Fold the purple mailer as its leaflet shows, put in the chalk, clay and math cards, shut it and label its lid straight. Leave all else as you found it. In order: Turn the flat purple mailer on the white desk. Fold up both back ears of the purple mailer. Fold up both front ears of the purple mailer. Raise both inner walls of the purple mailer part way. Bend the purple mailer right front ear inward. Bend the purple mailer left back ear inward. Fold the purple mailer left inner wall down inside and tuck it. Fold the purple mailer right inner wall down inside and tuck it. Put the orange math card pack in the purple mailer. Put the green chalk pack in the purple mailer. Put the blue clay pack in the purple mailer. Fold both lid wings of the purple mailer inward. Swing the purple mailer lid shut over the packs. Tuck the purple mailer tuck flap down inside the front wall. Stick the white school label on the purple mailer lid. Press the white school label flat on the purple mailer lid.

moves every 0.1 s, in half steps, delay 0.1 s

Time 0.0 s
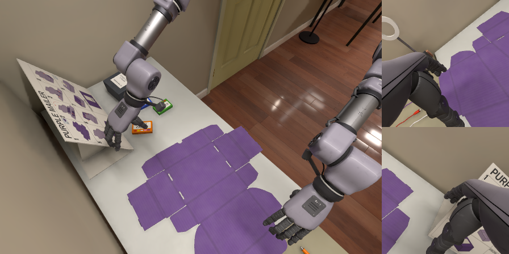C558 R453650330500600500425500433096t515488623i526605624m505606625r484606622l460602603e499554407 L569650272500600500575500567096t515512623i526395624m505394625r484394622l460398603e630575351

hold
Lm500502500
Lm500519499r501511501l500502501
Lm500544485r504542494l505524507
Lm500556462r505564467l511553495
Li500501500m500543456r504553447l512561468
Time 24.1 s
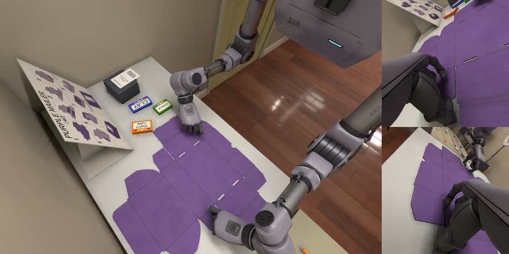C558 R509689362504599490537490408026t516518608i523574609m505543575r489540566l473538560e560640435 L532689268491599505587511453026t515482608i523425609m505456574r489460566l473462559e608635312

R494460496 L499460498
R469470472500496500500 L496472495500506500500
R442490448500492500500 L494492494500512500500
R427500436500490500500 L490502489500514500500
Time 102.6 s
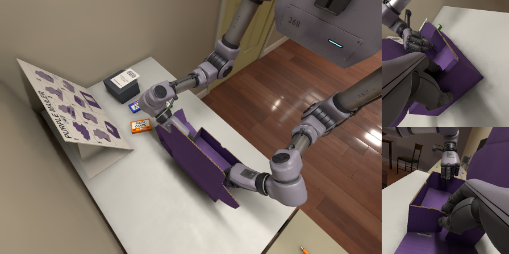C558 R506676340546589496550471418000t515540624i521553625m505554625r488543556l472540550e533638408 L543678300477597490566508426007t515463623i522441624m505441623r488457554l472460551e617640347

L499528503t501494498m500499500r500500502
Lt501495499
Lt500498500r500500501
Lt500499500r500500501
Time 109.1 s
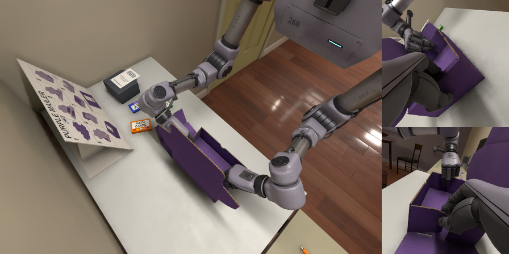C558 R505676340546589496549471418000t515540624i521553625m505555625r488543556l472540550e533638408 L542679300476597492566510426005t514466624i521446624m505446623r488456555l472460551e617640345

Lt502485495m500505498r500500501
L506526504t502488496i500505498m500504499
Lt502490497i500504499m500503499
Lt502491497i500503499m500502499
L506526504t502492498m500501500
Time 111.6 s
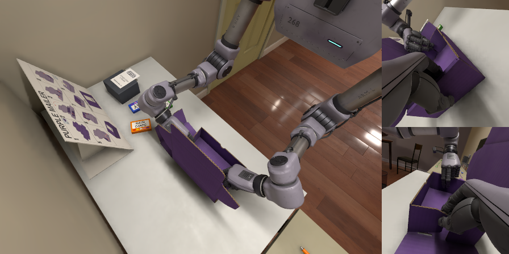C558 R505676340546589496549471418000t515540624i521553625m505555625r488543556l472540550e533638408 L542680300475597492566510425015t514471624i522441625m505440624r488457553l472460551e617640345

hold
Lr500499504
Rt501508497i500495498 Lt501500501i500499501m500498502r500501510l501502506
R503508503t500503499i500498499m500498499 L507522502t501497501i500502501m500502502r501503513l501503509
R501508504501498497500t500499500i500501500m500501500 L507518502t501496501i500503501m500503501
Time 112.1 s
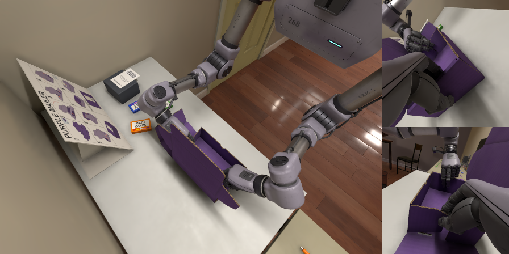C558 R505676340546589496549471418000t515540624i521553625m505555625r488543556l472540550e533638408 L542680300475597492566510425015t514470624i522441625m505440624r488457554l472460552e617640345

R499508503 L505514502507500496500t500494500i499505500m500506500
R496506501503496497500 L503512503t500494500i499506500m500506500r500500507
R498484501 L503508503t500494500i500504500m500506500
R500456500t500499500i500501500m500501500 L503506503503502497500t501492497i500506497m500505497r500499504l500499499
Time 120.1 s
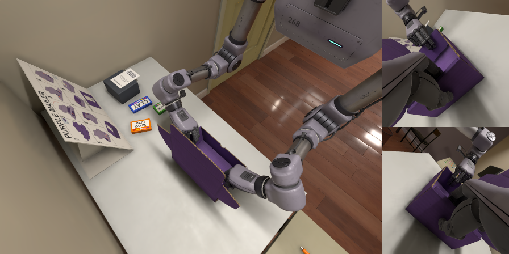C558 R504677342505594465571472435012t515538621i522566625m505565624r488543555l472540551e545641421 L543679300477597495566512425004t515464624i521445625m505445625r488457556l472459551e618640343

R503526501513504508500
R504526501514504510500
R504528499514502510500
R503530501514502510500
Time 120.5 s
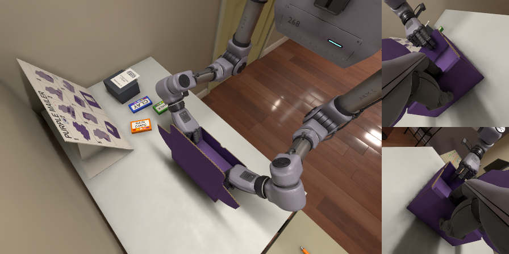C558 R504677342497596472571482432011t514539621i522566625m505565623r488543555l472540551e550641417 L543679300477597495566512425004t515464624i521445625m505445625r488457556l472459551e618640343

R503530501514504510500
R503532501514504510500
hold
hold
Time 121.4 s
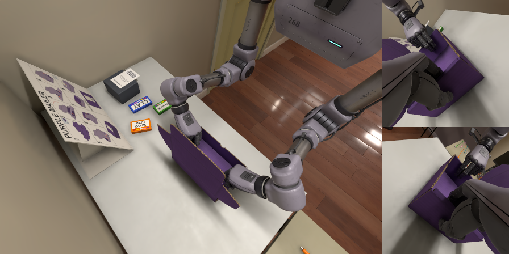C558 R504678342489597480570493429012t514537622i522565624m505564622r488543555l472540551e556641410 L543679300477597495566512425004t515464624i521445625m505445625r488457556l472459551e618641343

Rt500502499i500499500m500499500
R500524506m500499499
Rt501502501m500499501r501497511l501498508
Rt502512497i499493498m500495499r500498509l500498506
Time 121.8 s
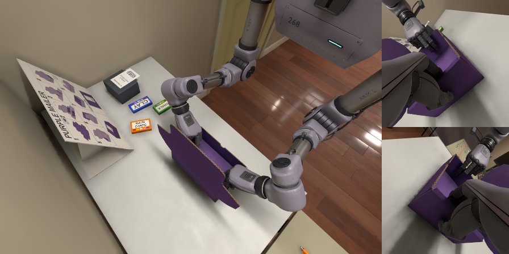C558 R504678342488597480570494429015t514535622i522566625m505565623r488543554l472540551e557641409 L543679300477597495566512425004t515464624i521445625m505445625r488457556l472459551e618641343

Rt504522492i499488497m500489497r500499506l500499503
Ri499488496r500501502l500500498
Rt503522491i499488497m500489496r500501501
Ri499489497r500500501l500501498
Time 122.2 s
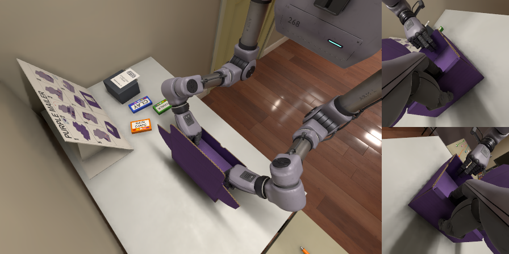C558 R504678342487597479570494429009t515538622i522562624m505562623r488543556l473538555e557641410 L543679300477597495566512425004t515464624i521445625m505445625r488457556l472459551e618641343

R502522506502500493500l500501498
R500522506498500488500r500499500l500501498
R500520506493498485500l500501498
R498520507490496484500r500499500
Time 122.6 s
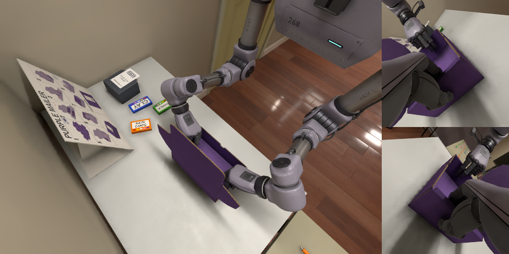C558 R504678342489597478571492430008t514537622i522561624m505560623r488544556l473539553e555641411 L543679300477597495566512425004t515464624i521445625m505445625r488457556l472459551e618641343

R498518507490496482500
R498518507490498482500l500501499
R498516507489498480500r500499499
R498516507487498481500
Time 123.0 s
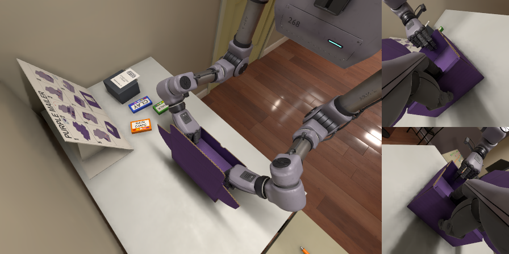C558 R504678342497595470572481433008t514537623i522560624m505560624r488545558l472540551e550641417 L543679300477597495566512425004t515464624i521445625m505445625r488457556l472459551e618641343

R498516507490498484500r500499499
R500516506496500489500
Rr500499499
hold
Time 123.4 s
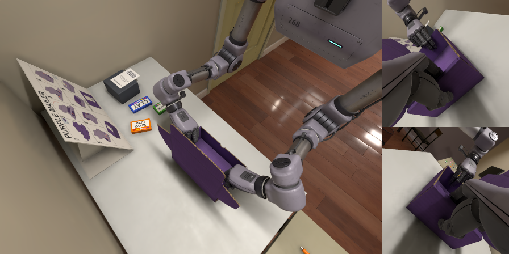C558 R504678342505593464572472436008t515537623i522561624m505560624r488545559l472540551e545641421 L543679300477597495566512425004t515464624i521445625m505445625r488457556l472459551e618641343

hold
R501518504
R501520504502502495500t503521491i499492496m500493496
R503522503t503519492i499493497m500493497
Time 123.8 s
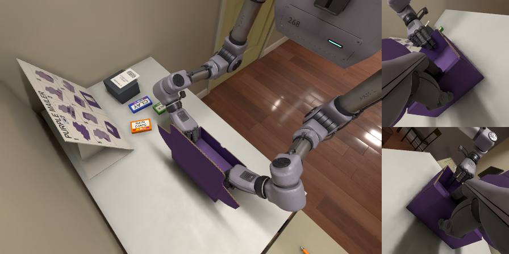C558 R504678342505593463572471436008t515537623i522560624m505560624r488546559l472540551e545641422 L543679300477597495566512425004t515464624i521445625m505445625r488457556l472459551e618641343

R503526503505502496500t503518493m500494497
R504526501508502499500t503517493i500494498
R504526501512504504500t503516494m500495497
R504528501515504506500t502516494
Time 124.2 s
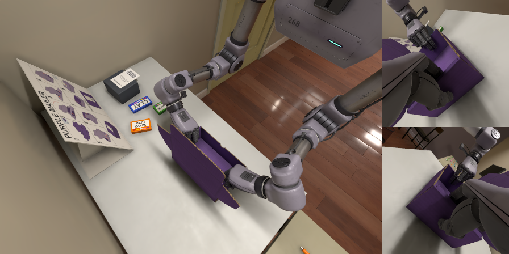C558 R503678342501594466572475435008t515537622i522560624m505560624r488545558l472540551e546641420 L543679300477597495566512425004t515464624i521445625m505445625r488457556l472459551e618640343

R506528500516504505500
R506528500516506505500t502515494i500495498r500499499
R506530500516506505500m500496498r500499499
R506530500516504505500r500499499
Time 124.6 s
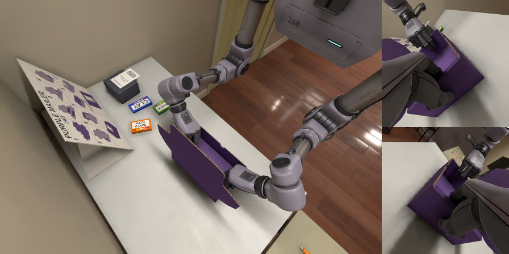C558 R504678342492596474571487431006t515538622i522559624m505559623r488544556l472540551e552641415 L543679300477597495566512425004t515464624i521445625m505445625r488457556l472459551e618640343

R505530502514504504500t502515495
R505528502511502501500 Lm500514492
Ri500497499
hold
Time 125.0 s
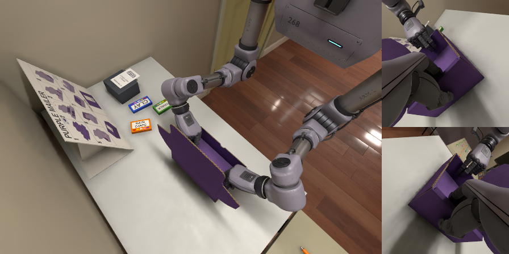C558 R504678342487597480570495429006t515538622i522559623m505559622r488543554l472540551e557641409 L543679300477597495566512425004t515464624i521445625m505445625r488457556l472459551e618641343

hold
Rt501507498i500498500m500499500r500500501
Rt500499500i500499500m500499500r500500501
Rt500501500i500499500m500499500r500500501
Rt500501500m500499500r500500501
Rr500500501
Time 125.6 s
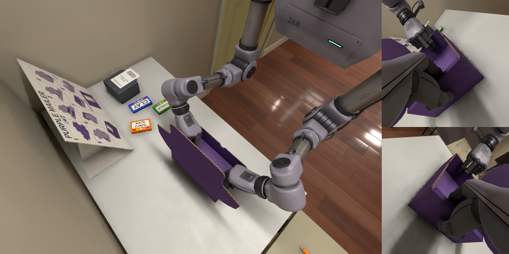C558 R504679341487597480570495429008t515535623i522559623m505558623r488543553l472540551e557641409 L543679300477597495566512425003t515464624i521445625m505445625r488457556l472459551e618641343

hold
Rt501504499i500502501m500502501r501497512l501497508
Rt502512497i500499500m500498500r500498510l501498506
Rt502518494i500496499m500495499r500499507l500499503
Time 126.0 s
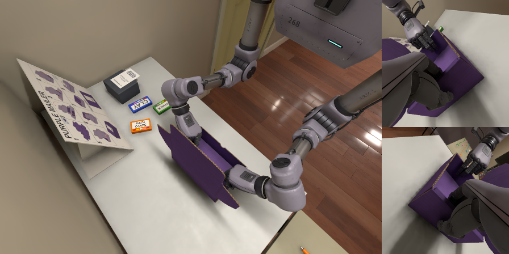C558 R504679341487597480570495429010t515535623i522560624m505559623r488541555l473538554e557641409 L543679300477597495566512425004t515464624i521445625m505445625r488457556l472459551e618641343

R504526505r500501502l500500498
Rt502517494i499494498m500494498r500501501l500500498
Rr500501501l500501498
R504524505501500491500r500500501l500501498
R503522508495498485500
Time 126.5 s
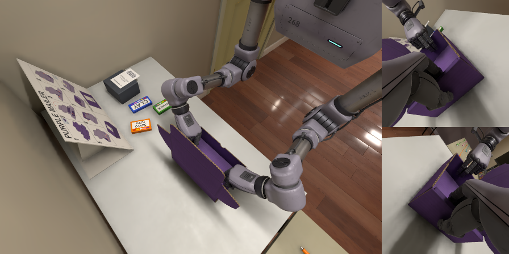C558 R504679342487597480570495429007t515536623i521558624m505558624r488543555l473538554e557641409 L543679300477597495566512425004t515464624i521445625m505445625r488457556l472459551e618641343

R503520508490496482500m500495498l500501498
R501518508487496481500r500499500l500501498
R501516508487496479500
R501514508487496479500r500499499
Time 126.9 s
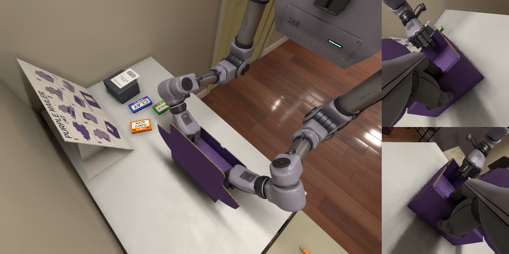C558 R504678342495596472572484432007t515535624i521557624m505557624r488544557l472540552e551641415 L543679300477597495566512425004t515464624i521445625m505445625r488457556l472459551e618641343

R502516506490498482500
R504520505
R503522503r500499499
R503526503
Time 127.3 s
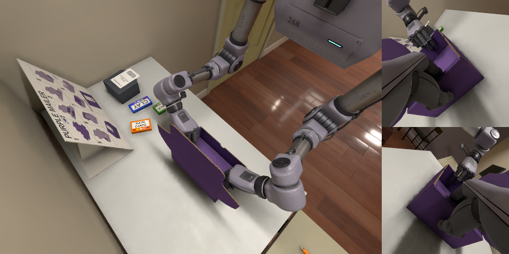C558 R504678342504594465572473436006t515535624i521557623m505557624r488545558l472540551e546641420 L543679300477597495566512425004t515464624i521445625m505445625r488457556l472459551e618641343

R505526502503502497500
R505526502509504501500
R507528502514504504500
R507528502514504504500
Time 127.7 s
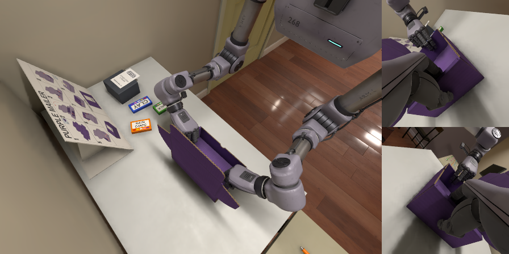C558 R503678342501594466572476435006t515536624i521557623m505557624r488545558l472540551e547641420 L542679300477597495566512425004t515464624i521445625m505445625r488457556l472459551e618640343

R507528502515504506500r500499499
R507528502516504505500r500499499
R507528502516504505500
R507528502516504505500r500499500
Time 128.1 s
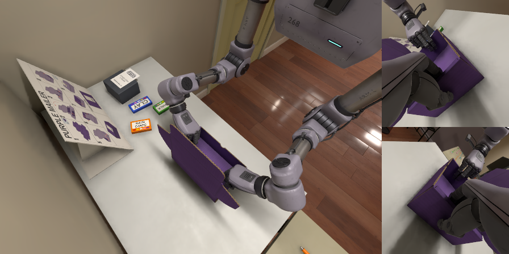C558 R503679342493596474571486431006t515536624i521557623m505557623r488544555l472540551e553641414 L542679300477597495566512425004t515464624i521445625m505445625r488457556l472459551e618640343

R508528504514504504500
R506528504
hold
hold
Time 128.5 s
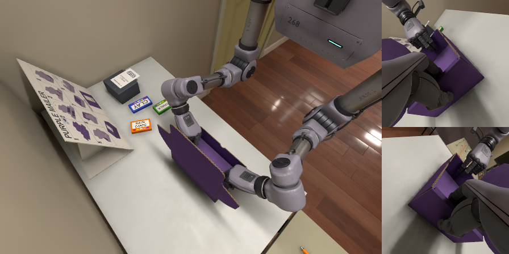C558 R503679341487597480570495429005t515536624i521557623m505557623r488543553l472540551e557641409 L542679300477597495566512425004t515464624i521445625m505445625r488457556l472459551e618641343

Rt502514495i500498500m500498499
Rt501511496i500499500m500499500
R504528505t501509497i500500501
Rt501508497m500500501
R503530503t501507498i500501500
hold
Rt501506499
Rt500505499r500500502
R503530503t500502499r500500501
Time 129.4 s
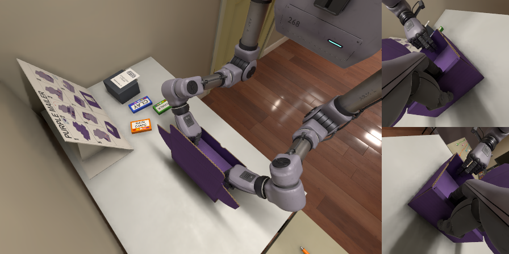C558 R503679341486597480570495429008t515536624i522559624m505558624r488543553l472540551e557641409 L542679300477597495566512425004t515464624i521445625m505445625r488457556l472459551e618640343

Rt500500499m500501500r500500501
Rt500500499i500501500r500500501
Rt500500499m500502500r500500501
Rt500501500i500502500m500502500
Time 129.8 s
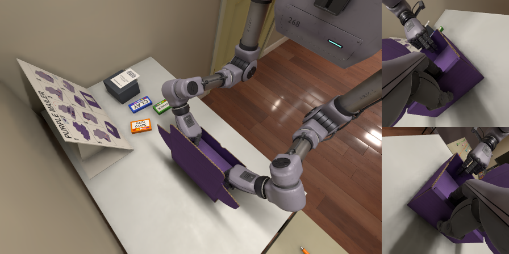C558 R504679341486597480570495429011t515533624i522559624m505558624r488542552l472540551e557641408 L543679300477597495566512425003t515464624i521445625m505445625r488457556l472459551e618641343

Rt500499500m500502500
R501528508t500501500 Lt504474489i499517493
Rt500501500
hold
Rt500502500
Rr500501503
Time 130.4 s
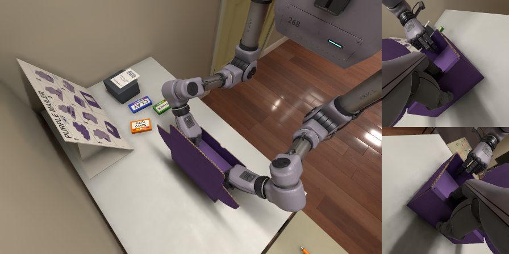C558 R504679341486597480570495429014t515531624i522561624m505561624r488542551l472540551e557641408 L542679300477597495566512425004t515464624i521445626m505445625r488457556l472459551e618640343

hold
Rt500500501i500503501m500501501r500498513l501497509
Rt500499500i500500501m500497501r501498515
Rt500499500i500499501
Ri500497501m500496501
Ri500496500m500495500
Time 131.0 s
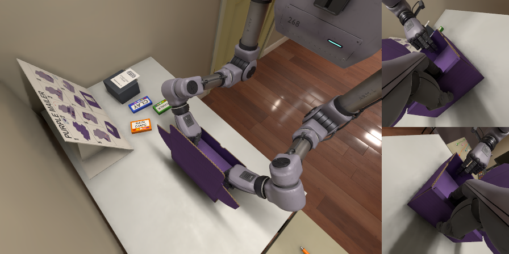C558 R503679341486597480570495429014t515531624i522561625m505558625r488540557l473537560e557641409 L542679300477597495566512425004t515464624i521446625m505445625r488457556l472459551e618640343

Ri500495500m500495500r500500509
Ri499494500m500500499
hold
Rt500502500i500499500m500497499
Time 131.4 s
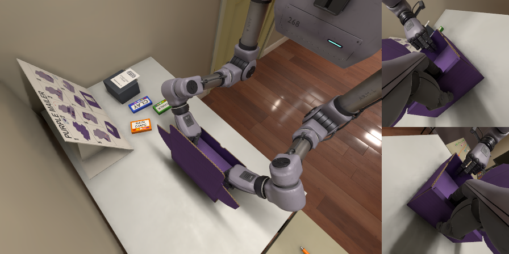C558 R503679341487597479570494429011t515531624i521557626m505557626r489540557l473537560e557641409 L542679300477597495566512425004t515464624i521445625m505445625r488457556l472459551e618641343

Rt501509498i500496498m500493498r500500507l500501498
Rt502517495i499492496m500489496r500501505l500500497
Rt502521492i499489495m500488494r500501502
Rr500502501l500500497
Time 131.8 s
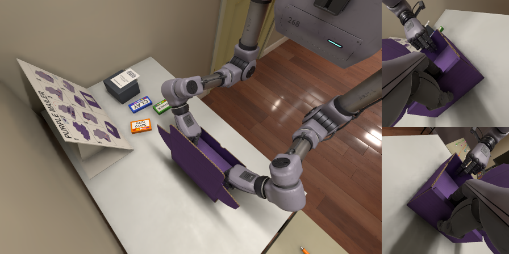C558 R503679341487597479570494429005t515534624i521555625m505555625r488541556l473537558e557641409 L542679300477597495566512425004t515464624i521445625m505445625r488457556l472459551e618641343

Rt502520492i499490496m500488494r500501501
Rl500500498
R503526508501498491500r500500501l500500498
R501524510495496485500m500489495l500500498
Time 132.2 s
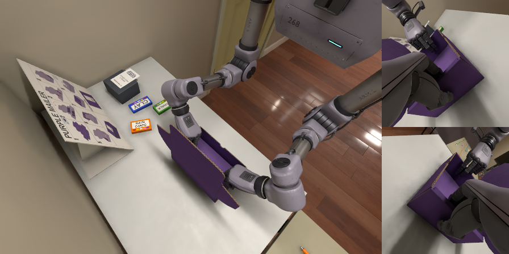C558 R503679341487597480570494429005t515534623i521554624m505554625r488543555l473537555e557641408 L542679300477597495566512425004t515464624i521445626m505445625r488457556l472459551e618640343

R499522511492496484500
R499518511490498482500l500501498
R499516511490498482500
R498514511490496482500
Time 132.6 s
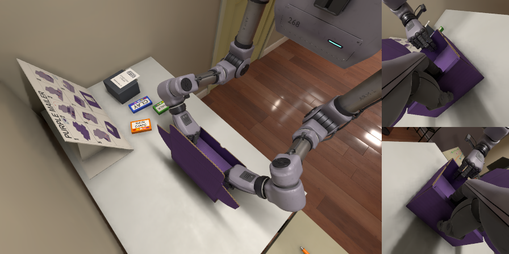C558 R504679341496596472572483432004t515533624i521553624m505552625r488544557l473538553e552641414 L542679300476597495566512425004t515464624i521445626m505445625r488457556l472459551e618641343

R498512511490496482500l500501499
R498512511490498482500
R499514509494500487500r500499499l500501499
R501518508
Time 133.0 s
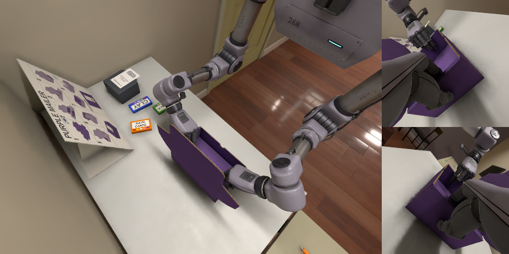C558 R503678341505593464572472436004t515534623i521553624m505553625r488545558l472539552e545641420 L542679300476597495566512425004t515464624i521445626m505445625r488457556l472459551e617641343

R503524508
R503526508
R504528507508502497500
R504528505511504502500
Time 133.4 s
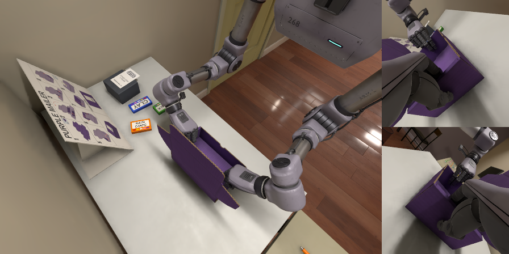C558 R503678341504593463572472437004t515534623i521554625m505553625r488545558l472539551e545641421 L542679300477597495566512425004t515464624i521445626m505445625r488457556l472459551e618640343

R504528505514504504500
R504526505514504504500
R506526504514504504500
R506526504515504506500
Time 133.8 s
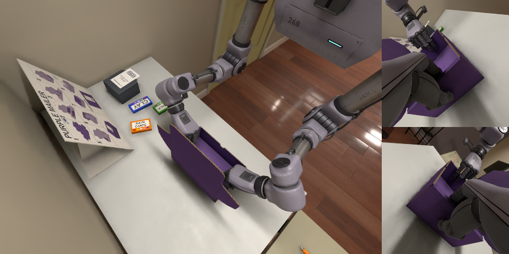C558 R503679341497595470572481433004t515535623i521554625m505553626r488544556l472539551e549641417 L542679300477597495566512425004t515464624i521445626m505445625r488457556l472459551e618640343

R506528504515504506500
R504526507514504504500
R504526507511504501500
hold
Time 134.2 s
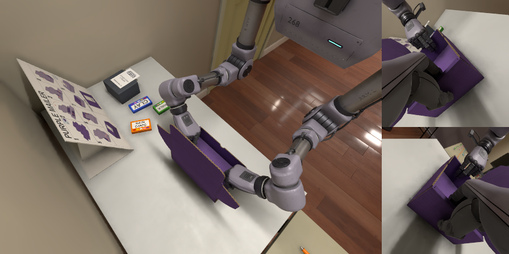C558 R503679341490597477571490430004t515535623i521554625m505554626r488543554l472539551e554641411 L542679300477597495566512425004t515464624i521445626m505445625r488457556l472459551e618640343

hold
Rt502517494i499492497m500490495r500500501l500501500 Lt504477491i499515493m500511494
Rt502514496i499493498m500492496 Lt503482493i499513494m500509495
R503528508t502511497i500495498m500493496 Lt503486495i499511495m500507496
Rt501510497i500496498m500494497 Lt503488496i499510496m500506497
R502528506t501509498 Lt502490498i499509497m500505498
Rt501508498i500497499m500495498 Lt502491498i499508497
R502530506t501507498 Lt501492498i499507497m500504498
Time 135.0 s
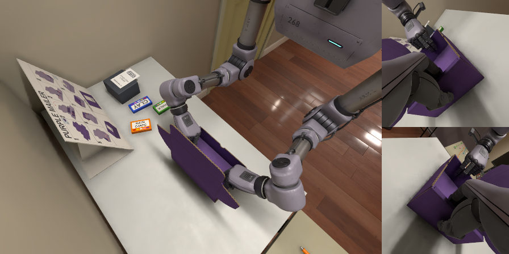C558 R503679341490597477571491430005t515534623i521554624m505554625r488543554l472540551e555641410 L542679300476597495566512426005t515465624i521445625m505445625r488457556l472459551e618640343

Rt501505499i500498500m500497499
Rt500502500i500499500m500499500r500500501 Lt501493498i500506498m500504498
Rt499500500i500500499m500501500r500500501
Rt500499500i500501500r500500501
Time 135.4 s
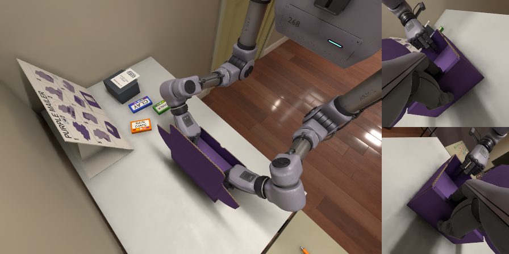C558 R503679341489597477571491430006t515533624i521554625m505554625r488543554l472540551e555641410 L542679300476597495566512426005t515465624i521445625m505444625r488457556l472459551e618640343

Rm500501500r500500501 Lt501494498
Ri500502500m500501500 Ll500501500
Rt500498500i500503500m500503500 Lm500504498r500501501
Rt500495500i501507500m500507500r500500504l500499502
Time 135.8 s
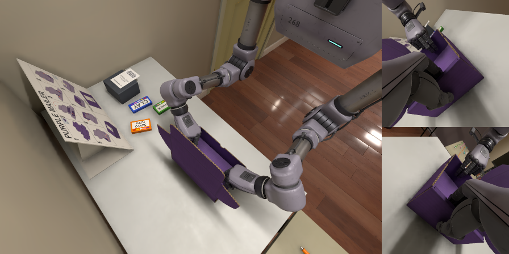C558 R503679341489597477571492430009t515531624i521555625m505555625r488543553l472540551e555641410 L542679300476597495566512426005t515465624i521444626m505444625r488457556l472459551e618641343

Rt500494500i501507501m500509500r500498509l500499504
Rt500497500i501506501r500498510l500499504 Ll500500501
R501528508504500494500t501500500r501498516l500499505
R502528506t500502500r500499516l500499504
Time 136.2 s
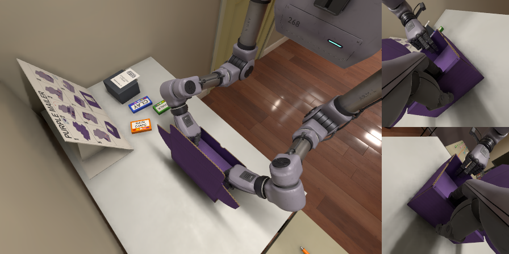C558 R503679341489597477571491430022t515526624i522563625m505563625r488542555l473539554e555641410 L542679300476597495566512426006t515465624i521445626m505444625r488458557l472460551e618640343

Rt500503500r500500516l500499504 Lt501495499i500504499m500502500
Rr500502514l500499502 Lt500498500i500501500m500501500
Rr500503514 Lt500499500i500499500m500499500
Rr500504514 Lt500500499i500499500
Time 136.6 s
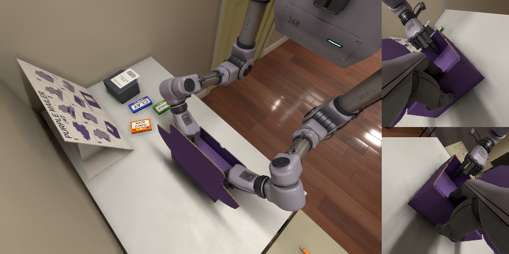C558 R503679342489596476571491430021t515529624i522564626m505565625r489538562l473538559e555641412 L542679300476597495566512426006t515466625i521445626m505445625r488458557l472460552e618640343

Rr500503513 Lt500500499i500498500m500498500
Rr500504513 Lt500501500i500498500m500498500
Rr500504513 Lt501502500i500497500m500496500
Lt501503500i500496500m500496500
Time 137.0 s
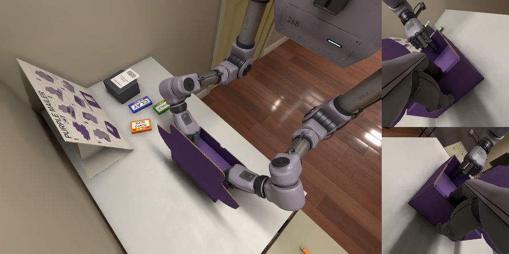C558 R502679342489596475570490430020t515529624i522564626m505565625r489538564l473538559e554641413 L542679300476597495566512426010t514468624i521443626m505443625r488458557l472460552e618641343

Rr500505514 Lt501503500
hold
Lt500499500
hold
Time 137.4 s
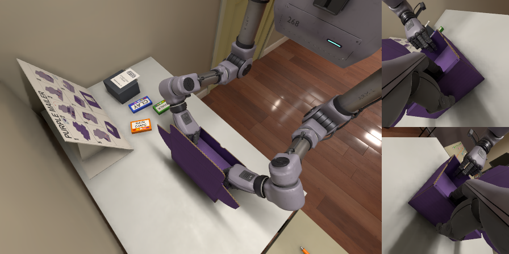C558 R502678342489596475570490430020t515529624i522564626m505565625r489539565l473538559e554641413 L542679300476597495566512426016t515470624i522439626m505439625r488458557l472460552e618641343

Lt500498500
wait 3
Rr500505514
L508500493
hold
R511536496 L508500493
hold
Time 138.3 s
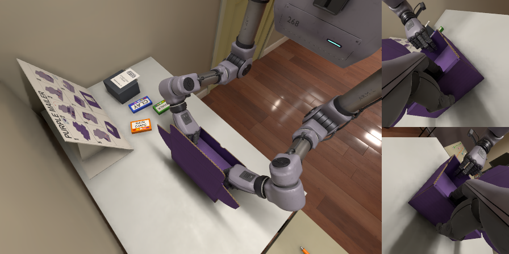C558 R502678342489596475570490430020t515529624i522564626m505565625r489539565l473538559e554641413 L542679300476597495566512426015t516469624i522439626m505439625r488458557l472460552e618641343

hold
R511534496i500501500r500505513 Lt500499500i500501500m500501500
R509526497t500496500i500504500m500504500 L507500496t500502500i500495500m500496500r500502503l500501502
R509518497509498495500t500495500i501505500m500505500 L507498496499498498500t499506500i501492500m500492500r500502505l500501504
R510508499506498494500 L505496496499496498500t499507500i501491500m500492500r500501505l500501505
